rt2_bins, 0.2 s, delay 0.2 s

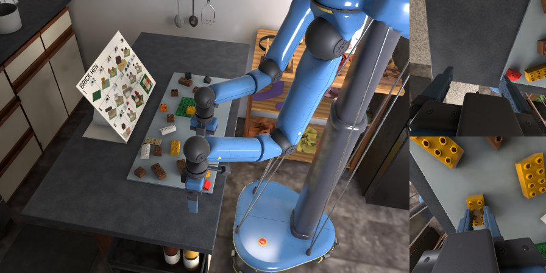R 411 138 949, 0 0 -100, 99 -12 0, 25. L 381 427 995, 0 0 -100, 0 -100 0, 94. Base. Camera 251 1058 1910, 12 -70 -71, -98 -19 2

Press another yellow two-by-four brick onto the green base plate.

0 129 125 148 128 128 124 255 128 128 128 128 128 128 0 128 128 128
